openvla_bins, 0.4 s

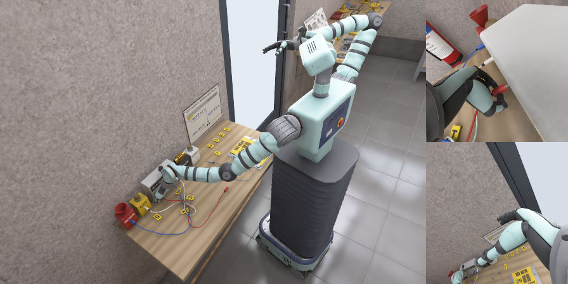R 281 -439 1310, -81 57 -14, -44 -44 79, 81, tips 13 -10 103, 18 89 104, 3 90 105. L -275 300 1431, -5 51 86, 53 -71 46, 4, tips 15 -26 90, 15 -48 92, 5 -37 53. Base. Camera 1186, -11 -73 -67

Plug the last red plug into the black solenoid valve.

128 128 128 128 128 128 255 128 128 128 128 128 128 128 128 128 141 134 120 128 128 128 0 128 130 129 128 125 130 128 127 128 128 128 128
